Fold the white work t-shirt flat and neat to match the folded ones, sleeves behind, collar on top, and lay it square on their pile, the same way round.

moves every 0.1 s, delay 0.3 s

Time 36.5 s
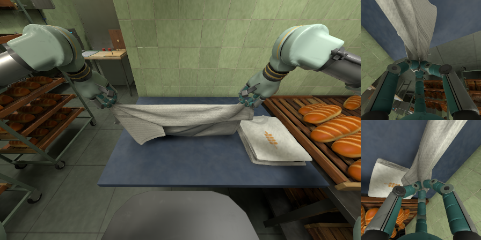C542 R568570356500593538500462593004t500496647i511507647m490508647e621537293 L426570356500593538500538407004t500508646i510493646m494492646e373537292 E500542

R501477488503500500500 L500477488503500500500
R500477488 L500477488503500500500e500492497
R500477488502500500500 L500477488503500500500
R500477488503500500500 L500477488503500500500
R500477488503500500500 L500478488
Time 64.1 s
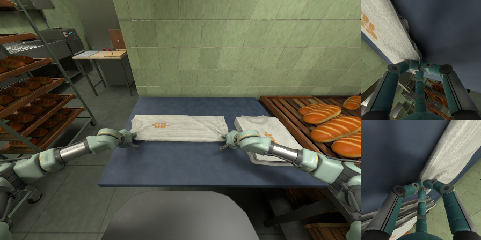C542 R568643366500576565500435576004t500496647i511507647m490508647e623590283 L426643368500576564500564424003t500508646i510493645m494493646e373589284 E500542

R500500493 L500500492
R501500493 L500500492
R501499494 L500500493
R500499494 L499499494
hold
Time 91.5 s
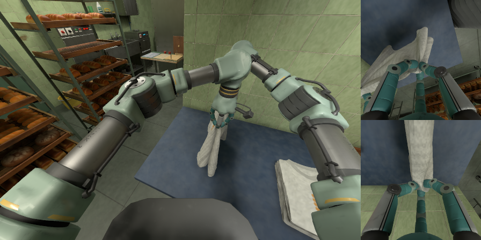C542 R560591391505599513440493580004t500489646i511506647m494504648e585550320 L539591344500600500461500408004t500501647i511491647m488491646e473544322 E500542

hold
hold
hold
hold
hold
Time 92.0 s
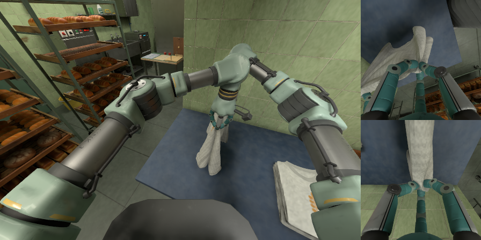C542 R560593390505599512440493580004t500489646i511506647m494504648e586552320 L539593344500600500461500408004t500501647i511491647m488491646e472546322 E500542

hold
hold
L499498498
hold
hold
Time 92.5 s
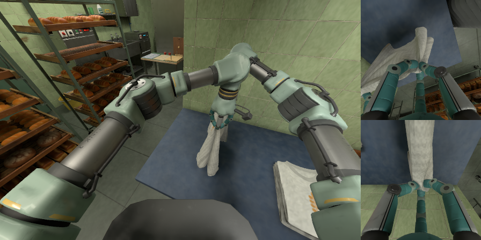C542 R560593390505599513440493580004t500489646i511506647m494504648e586552320 L539593344500600500461500408004t500501647i511491647m488491646e472546322 E500542

hold
hold
hold
hold
hold
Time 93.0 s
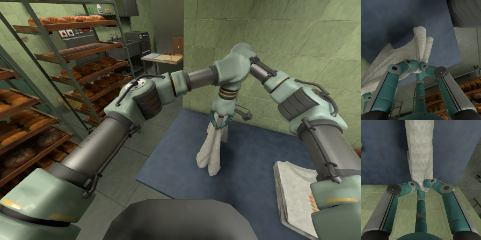C542 R560593390505599513440493580004t500489646i511506647m494504648e586552320 L539593344500600500461500408004t500501647i511491647m488491646e472546322 E500542

hold
hold
hold
hold
hold
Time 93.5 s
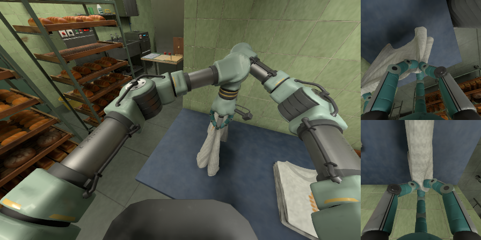C542 R560593390505599513440493580004t500489646i511506647m494504648e586552320 L539593344500600500461500408004t500501647i511491647m488491646e472546322 E500542

hold
hold
hold
hold
hold
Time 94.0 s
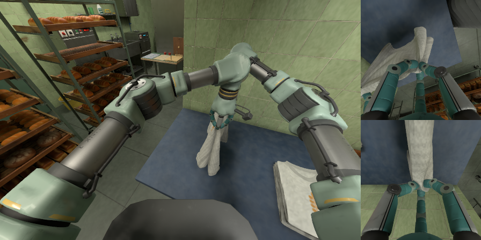C542 R560593390505599513440493580004t500489646i511506647m494504648e586552320 L539593344500600500461500408004t500501647i511491647m488491646e472546322 E500542

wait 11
R495497496 L495498496
R492497494 L491497494
R489497492501500501500 L488497493
R488497492 L488497493500500501500
R488497492 L488498493
R488497492501499501500 L488498493
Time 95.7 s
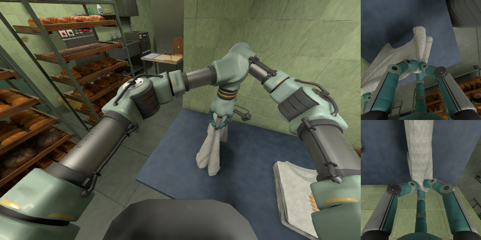C542 R558593390505599513440493580004t500489646i511506647m494504648e585551320 L537593343500600500461500408004t500501647i511491647m488491646e471545323 E500542

R487497492 L487498492
R486498492501500501500 L486498492501500501500
R485498492 L486498492
R485498492501500501500 L485498492
R485497492 L485498492500500501500
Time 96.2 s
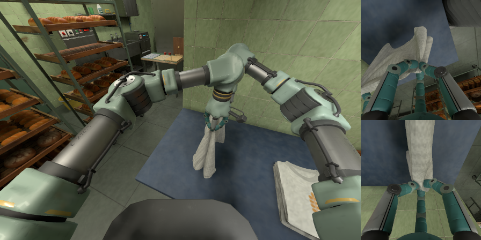C542 R553592387504599514439491579004t500490646i511506647m494504648e587551320 L532592340499600500461500408004t500501647i511491647m488491646e465544324 E500542

R485498492501500501500 L485498492
R484498492501500502500 L485498493500500501500
R484498491 L484498492500500501500
R483498492501500502500 L483498492e486501502
R483497492502500501500 L483498492501500501500e486502502
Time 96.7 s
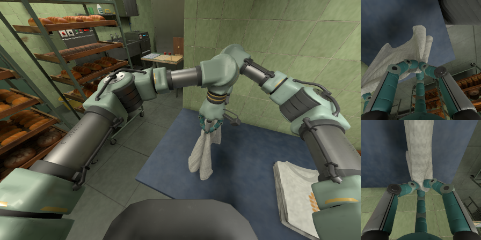C542 R546592384502599516440489579004t500490646i511506647m494504648e587551320 L525592337497600501461500408004t500501647i511491647m488491646e458542326 E500542

R482498492502500501500 L483498493501500501500e488503502
R482498492502499501500 L483499493
R482498492501500502500 L482499493500500502500
R482498493501500502500 L482499493
R482498493501500502500 L482498493501500502500
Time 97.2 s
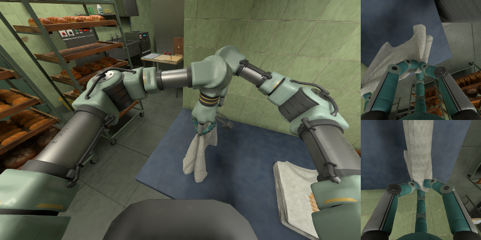C542 R539592381500598518440486579004t500490646i511506647m494504648e586552320 L518592334496600502461500408004t500501647i511491647m488491646e451542326 E500542

R481498493502499502500 L482498493
R480498493502500502500 L480498493501500501500
R478498493502500502500 L478499493500500501500
R477499494502500502500 L476499493500500502500
R475499494502500502500 L476500494500500502500e480501499
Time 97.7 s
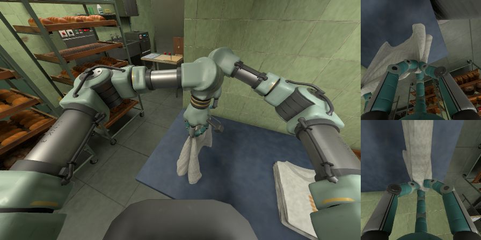C542 R531592379497598520440482578004t500490646i511506647m494504648e584552321 L511592332494600503461500408004t500501647i511491647m488491646e445540326 E500542

R475500495502500502500 L476500494501500502500e481502499
R475500494503500502500e485508505 L476500495501500502500e482504499
R477500495503499502500 L477500495501500502500
R479501495503499502500 L479501495501500502500
R483501495502500503500 L483501495501500502500
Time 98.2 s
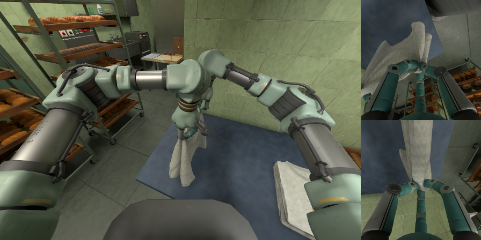C542 R521593377494597523441478578004t500490646i511506647m494504648e580552323 L500593330491600504461500408004t500501647i511491647m488491646e437539326 E500542

R486502495502500503500 L487502495501500502500
R491503494502500503500 L493504495501500502500
R496506494502499503500 L498508494501500502500
R503511494501500503500 L504512494501500502500
R507515493501500503500 L507514493500500502500
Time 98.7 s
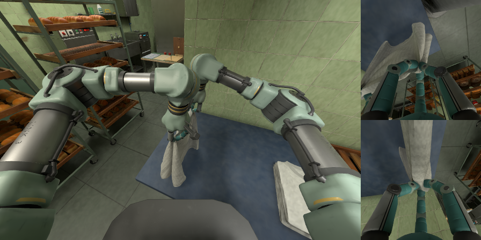C542 R512594375490596527441472576004t500490646i511506647m494504648e576555324 L492594328488599506461500408004t500501647i511491647m488491646e429539325 E500542

R511513493501500503500 L510512493
R512509493 L512509493500500501500
R514504492501499502500 L515505492501500501500e517507503
R515503491 L516503491e518507503
R517503491501500501500 L517502491
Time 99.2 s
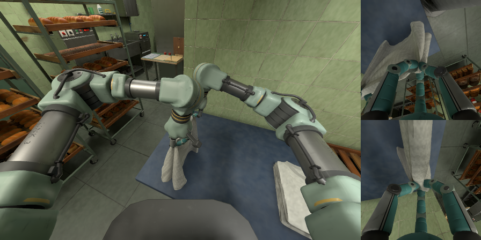C542 R514600373486595528442469576004t500490646i511506647m494504648e581560322 L494600326485599506461500408004t500501647i511491647m488491646e432541326 E500542

R518502491 L518502491
R518502491500500501500 L517502491
R517502491500500501500 L517502491
R516502492 L516502492
R515502492501500501500 L515503492
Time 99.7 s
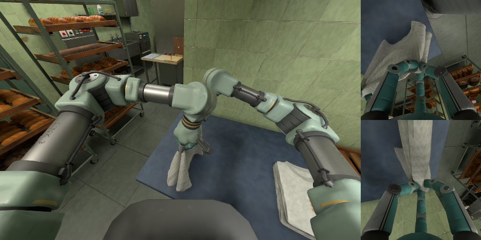C542 R523602369484594529443467575004t500490646i511506647m494504648e591564318 L503603322484599507461500408004t500501647i511491647m488491646e443543327 E500542

R515502492e513509492 L514502492
R514502492 L513502492
R513502492500500501500 L513502492
R513501492 L513502493
R513502493 L513502493e516505499
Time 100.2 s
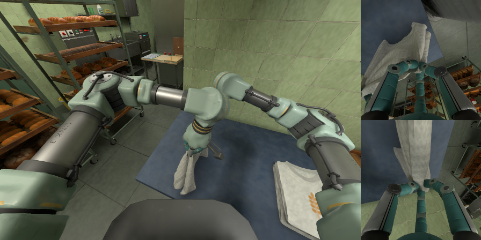C542 R530604366482594530443465575004t500490646i511506647m494504648e599566314 L510604319484599507461500408004t500501647i511491647m488491646e450542327 E500542

R512502493 L512502493e515506499
R512502493501500501500 L512502493e514507499
R511501493 L511502494e512506499
R511501493 L511502494e512506499
R510501494 L510501494e514504498
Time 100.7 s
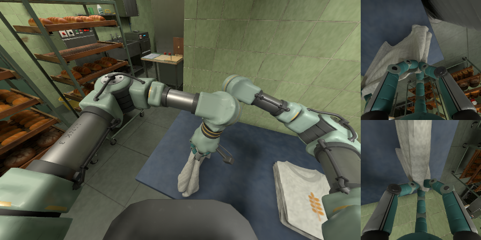C542 R536605364481593530444464575004t500490646i511506647m494504648e605568309 L516606316484599507461500408004t500501647i511491647m488491646e457544326 E500542

R510501494 L510501494e513504498
R510502494 L509502494e512504498
R509501495 L508501494e511504498
R508500495500499501500 L508501495e511504498
R505500496 L505500496e506504499
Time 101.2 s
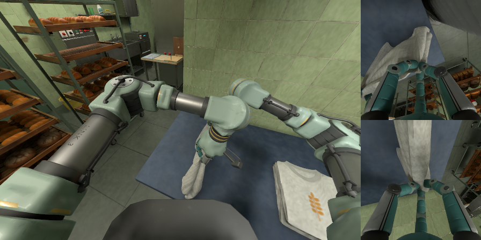C542 R541607362480593531444464574004t500490646i511506647m494504648e609569306 L521607314484599507461500408004t500501647i511491647m488491646e462545325 E500542

Le502504500
hold
hold
hold
hold
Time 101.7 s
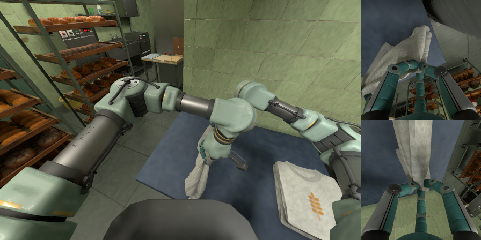C542 R544608360479593530444463574004t500490646i511506647m494504648e612570303 L524608313484599507461500408004t500501647i511491647m488491646e465545325 E500542

hold
hold
hold
hold
hold
hold
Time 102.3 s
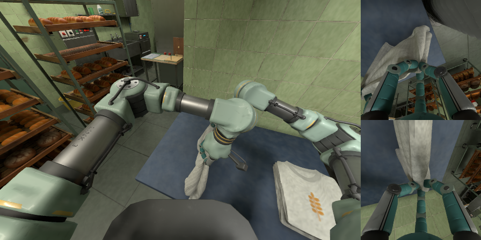C542 R544608360479593530444463574004t500490646i511506647m494504648e612570303 L524608313485599507461500408004t500501647i511491647m488491646e465546325 E500542

hold
hold
hold
R498498499
R497498499 L497499499
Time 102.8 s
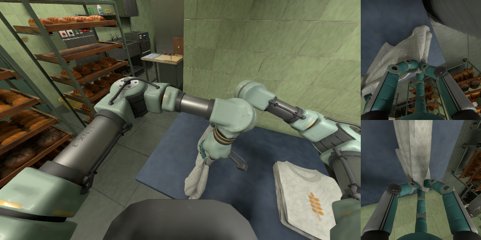C542 R544608360479593530444463574004t500490646i511506647m494504648e612570303 L524608313485599507461500408004t500501647i511491647m488491646e465546325 E500542

R494498500 L495499500501499501500 B499498498
R491498501 L492498501 B499496496
R488498502501499500500 L490498501500499500500 B498495494
R486499503501498500500 L488498502500498500500 B498494493
R482499504500498500500 L485499503 B497492491
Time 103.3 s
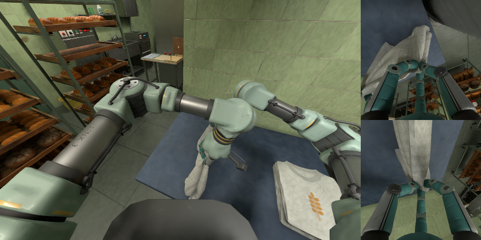C542 R543608361479593530444463574004t500490646i511506647m494504648e612570304 L524608313484598507461500408004t500501647i511491647m488491646e465545325 E500542

R478498505500498500500 L482498504500498500500 B497491490
R475498506500497500500 L479499505500497500500 B496490488
R472498506500497500500 L477499505500497500500e476505504 B496489487
R469498507500497500500 L475499505500497500500 B496488486
R468498507501497500500 L473498505500497500500 B496487485
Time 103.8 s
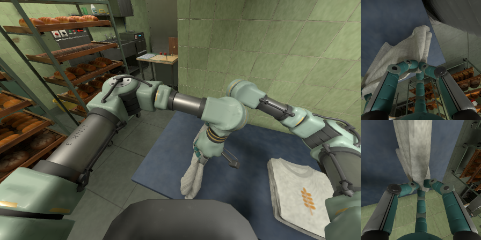C542 R536608363479593530442463572004t500490646i511506647m494504648e605570308 L517608315484599506464500407004t500501647i511491647m488491646e458544326 E500542

R466498508501496500500e470505516 L471498506500496500500 B495486484
R464498507501496500500e467505516 L470499505500496501500 B495485483
R462498507500496500500e464505516 L470499504500496501500 B494484482
R461498507500496500500 L469498505500496500500 B494484482
R461498506500496500500 L468498505500496500500 B494484482
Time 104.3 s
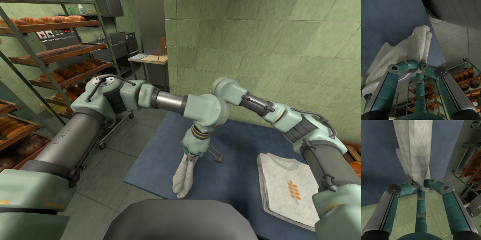C542 R521608367477593529438463569004t500490646i511506647m494504648e594571315 L506608319484599505469500405004t500501647i511491647m488491646e447545327 E500542

R460498505501496500500 L467498504500496500500e466504497 B495484482
R459498506501496500500 L466499504500496500500e466505496 B494484481
R460499506501496500500 L467499503500496500500e466506495 B494484481
R461498504500496500500 L468498503500496500500 B494485482
R463498503500496501500 L470498502500496501500 B495485483
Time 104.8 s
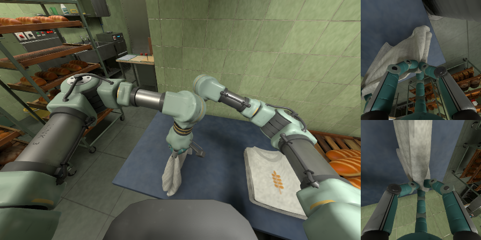C542 R503607371475593527433463565004t500490646i511506647m494504648e577571322 L491607321483598504475500403004t500501647i511491647m488491646e431545326 E500542

R464498503500496501500 L470499502500496501500 B495485483
R465498503501496500500 L471499502500496500500 B495486484
R468498502501497500500 L473499501500496500500 B495487485
R469498501501497500500 L475499500500497500500e474505491 B496488486
R472498500500497500500 L477498500501497501500e477505492 B496489487
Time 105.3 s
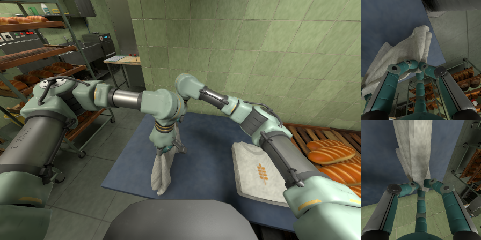C542 R488608373474593526430463561004t500490646i511506647m494504648e563570325 L478608323483598503481500402004t500501647i511491647m488491646e419545324 E500542

R475499500500497500500 L479499500500497500500 B496490488
R478498500500498501500 L482498500500497500500 B497491489
R481498499501498501500 L485499499 B498492491
R485498499 L488499499 B498493493
R488498500500498500500 L491499499500499501500 B498495495
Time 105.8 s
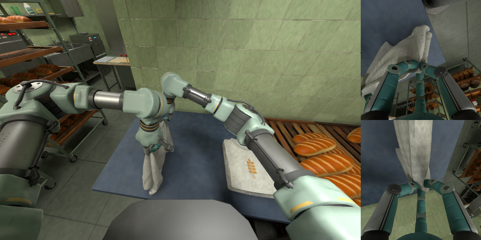C542 R473608375473593524426464557004t500490646i511506647m494504648e548569326 L466608324483599502487500401004t500501647i511491647m488491646e406546319 E500542

R492498499500499500500 L493498499 B499497496
R495498498
hold
L500499499
hold
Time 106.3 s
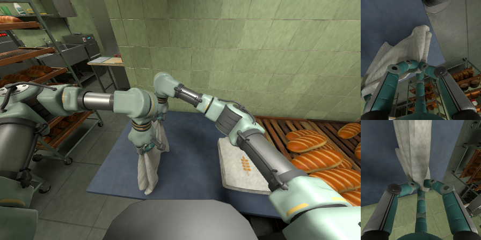C542 R466607375472593523425463555004t500490646i511506647m494504648e542568326 L461608324482598502489500401004t500501647i511491647m488491646e401546317 E500542

hold
hold
hold
R506502498 L506502498
R510506497 L510506498
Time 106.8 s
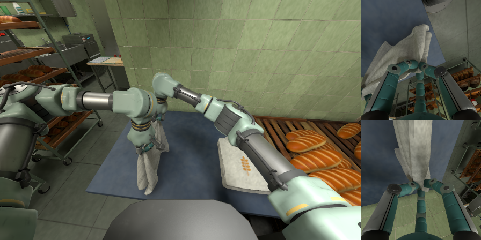C542 R466608375472593524425463555004t500490646i511506647m494504648e542568325 L460608324482598502489500401004t500501647i511491647m488491646e402545316 E500542

R515509497 L515509497500499499500
R516510497499499500500 L517510497
R518511497 L517510497
R517511496 L517511497
R518512496 L518512497
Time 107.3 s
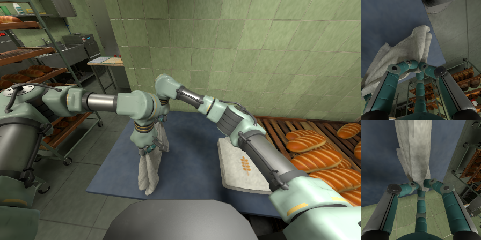C542 R469610375472593524425463555004t500490646i511506647m494504648e545570326 L463610324483598502489500401004t500501647i511491647m488491646e404547318 E500542

R518513496499500501500 L519513496
R520513497 L519514496e518518508
R520514497499500500500 L520514497
R521515497499500500500 L521515497
R521516496 L521516497500500499500
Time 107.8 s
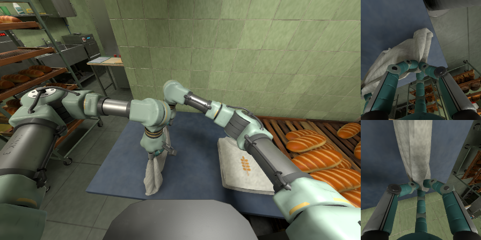C542 R476616374471593522425464555004t500490646i511506647m494504648e553575325 L471616323483599501490500401004t500501647i511491647m488491646e411551321 E500542

R521517496499500500500 L520517496
R521516497 L520517496
R521518497499500500500 L521518496501500499500
R521518497 L521518497
R521519496499500500500 L521518497500500499500
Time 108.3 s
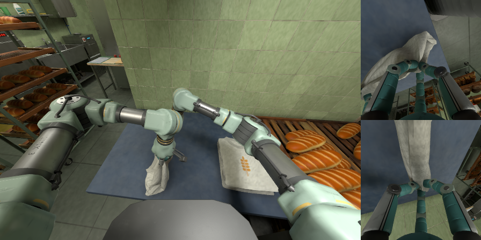C542 R486625373471593521425464555004t500490646i511506647m494504648e563583322 L481626322484599501490499401004t500501647i511491647m488491646e422560325 E500542

R520519496499500499500 L520519496500500499500e517523501
R521520496 L520520496e517526500
R520520497499500499500 L520521496500501498500
R521520497499500499500 L520520497
R520520497499500498500 L521520497500500498500
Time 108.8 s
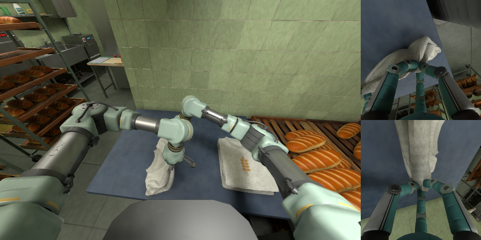C542 R496634372472594519425466556004t500490646i511506647m494504648e570588319 L490634321485599501490500401004t500501647i511491647m488491646e431569326 E500542

R520521496499500498500 L520521497
R520521496499500498500 L520521497500500498500
R520520497499500498500 L520521496
R520520497499500498500 L520521496
R520520497499500498500 L520521497501500499500e517525492
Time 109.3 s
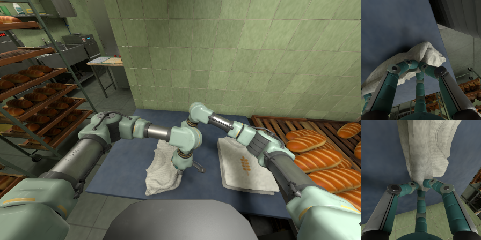C542 R505644371474595518424469556004t500490646i511506647m494504648e576593315 L500644320487599501489500401004t500501647i511491647m488491646e439578325 E500542

R520520496500500498500 L520520497501500498500
R520520497500500498500 L520519497
R520519496500500498500 L519519496
R520518497500500498500 L519519496500500499500
R520517497500500498500 L519518496
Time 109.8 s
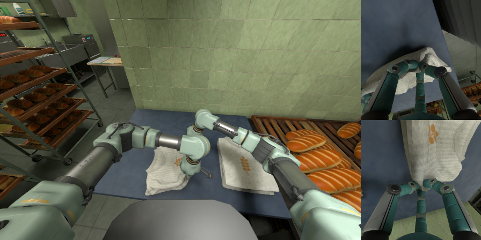C542 R514654370477596516423471557004t500490646i511506647m494504648e580597312 L508654319489599501489500401004t500501647i511491647m488491646e446587322 E500542

R519517497500500497500 L519517497500500498500
R519517497 L519516497
R518516497500500497500 L518516497
R517516496 L518516497500500499500
R516514496500500498500 L517515497
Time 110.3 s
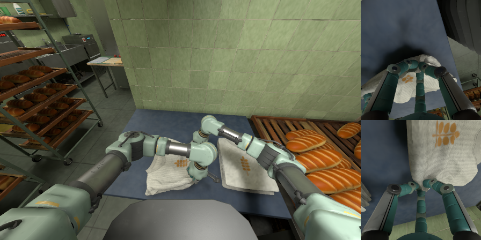C542 R524664369480597516422474557004t500490646i511506647m494504648e585601308 L519664318490600501489500401004t500501647i511491647m488491646e455596318 E500542

R517514497500501498500 L516514497
R516513497500501497500 L516513497
R515513497 L515513497500500499500
R514512497500500498500 L515512498
R514511498500500498500 L514511497
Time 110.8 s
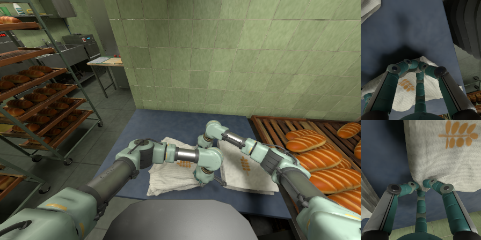C542 R533672368483597516421477557004t500490646i511506647m494504648e588604305 L527672317491600500489500401004t500501647i511491647m488491646e464601313 E500542

R513510498500500497500 L513510498501500499500
R511509498 L511509497
R507505498 L506506498
R503502498
L500499499500500499500
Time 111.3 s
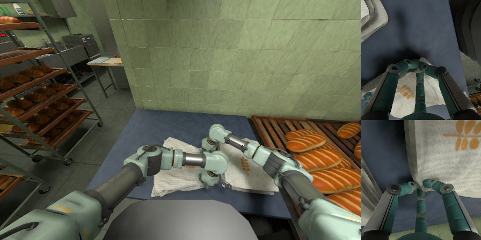C542 R540678367487598516421480558004t500490646i511506647m494504648e589606303 L534678316492600500489500401004t500501647i511491647m488491646e471604309 E500542

hold
hold
hold
hold
hold
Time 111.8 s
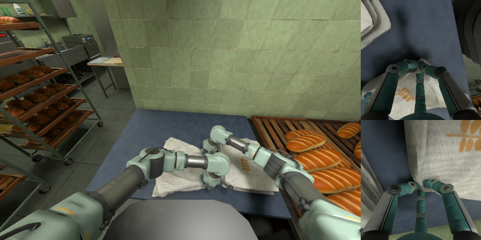C542 R541679367487598516421480558004t500490646i511506647m494504648e590606302 L536679316493600501489500401004t500501647i511491647m488491646e471605308 E500542

L500499499
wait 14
Lt500470476i465523467m534522469
L499497498t500487488i478515482m521514483
Lt500517499i506499497m494499498
L500496498t500535500i524488500m476488500
Lt500541500i528483500m473484501
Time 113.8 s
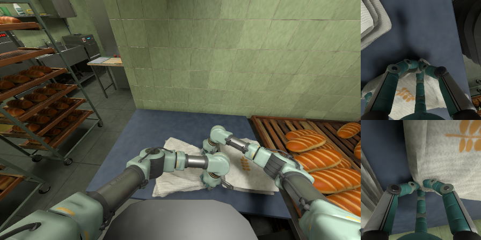C542 R541679367487598516421480558004t500490646i511506647m494504648e590606302 L536679316493600501489500401004t500501647i511491647m488491646e471605308 E500542

L500496498t500530500i524485502m476486502
L499496498t500512500i511494501m490494501
L499496498i503499500
L499497499i500501500m501500500
L500496499
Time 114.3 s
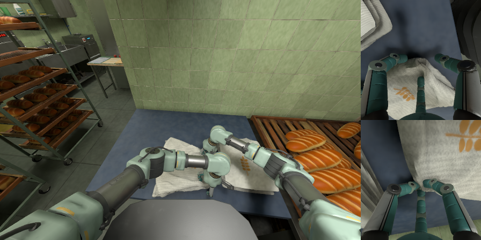C542 R541679367487598516421480558004t500490646i511506647m494504648e589606302 L536678316493600501489500401071t500544646i538478646m462478646e471604309 E500542

L500490499i499500500
L499484498500500499500
L499481498
L499481498500500498500
L499480498
